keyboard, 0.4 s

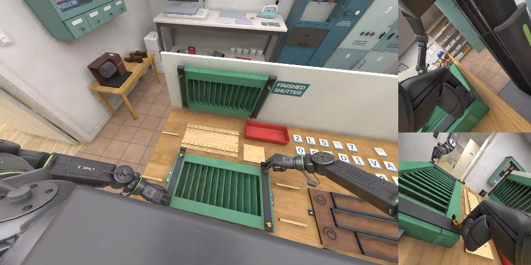R 334 624 225, -29 96 0, -86 -26 44, 0, tips 18 37 68, 14 44 106, 5 36 62, -8 34 56, -19 32 50. L -152 624 80, 25 96 -8, -89 26 37, 0, tips 18 -37 68, 14 -43 105, 5 -37 62, -9 -34 56, -19 -32 50. Base. Camera 689, 0 82 57, 100 0 0

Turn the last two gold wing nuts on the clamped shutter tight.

R> a13 f1 s20 index 0 -2 0 L> d13 w21
